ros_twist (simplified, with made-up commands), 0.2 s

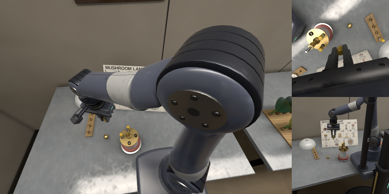R 290 292 255, 0 0 -100, 34 94 0, 14. Base. Head -7 53. Camera 14 146 750, 60 -7 -80, -12 -99 0

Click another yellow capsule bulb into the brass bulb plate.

twist: {linear: {x: -0.129, y: -0.144, z: 0.003}, angular: {x: 0.00, y: 0.00, z: 0.00}}
gripper: {position: 0.000}
cmd_vel: {linear: {x: 0.000, y: 0.000}, angular: {z: 0.00}}
head: {pan: 0.00, tilt: 0.00}
